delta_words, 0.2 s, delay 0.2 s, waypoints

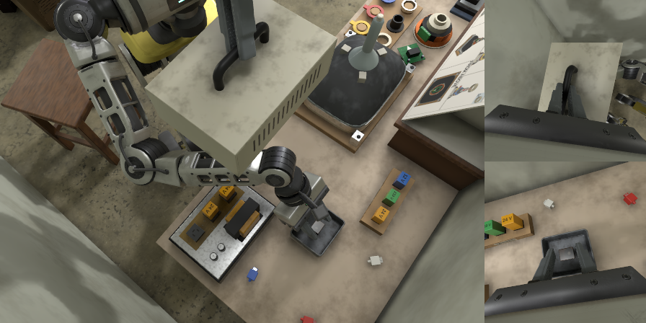R 124 825 172, 44 82 -35, -63 1 -78, 40. L -22 370 293, 10 81 -58, -68 48 56, 12. Base. Camera 1620, -5 93 37, 100 5 0

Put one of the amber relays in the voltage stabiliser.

R right 60 up 40 away 10 tipleft 1 L left 1 up 1 ccw 1 close 12 B500500500
